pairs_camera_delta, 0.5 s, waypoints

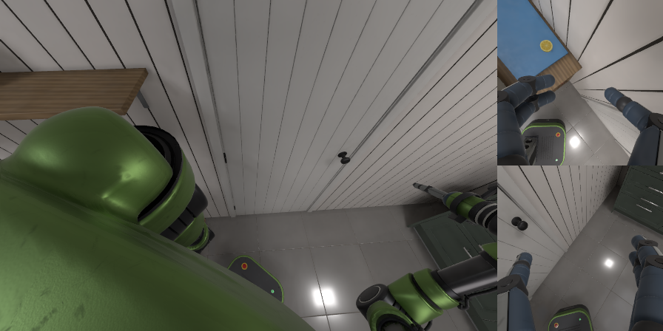R 614 112 520, 49 5 87, 68 60 -42, 126, tips 0 -75 146, 12 74 147, -12 74 147. L -415 -30 725, -33 14 93, 63 -71 33, 62, tips 0 40 139, 12 -39 139, -12 -39 139. Base. Camera 1822, 0 -57 -82

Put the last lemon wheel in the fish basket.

R: position x=+0 y=+0 z=-1 rotation rx=+0.1 ry=+0.0 rz=+0.0 thumb thumb_x=+0 thumb_y=+0 thumb_z=+0 index index_x=+0 index_y=+0 index_z=+0 middle middle_x=+0 middle_y=+0 middle_z=+0 | L: position x=-124 y=+60 z=+116 rotation rx=+5.2 ry=-6.7 rz=-29.4 grip=-1 thumb thumb_x=+0 thumb_y=+0 thumb_z=+0 index index_x=+0 index_y=+0 index_z=+0 middle middle_x=+0 middle_y=+0 middle_z=+0 | base forward=+0 left=+0 turn_left=+0.0
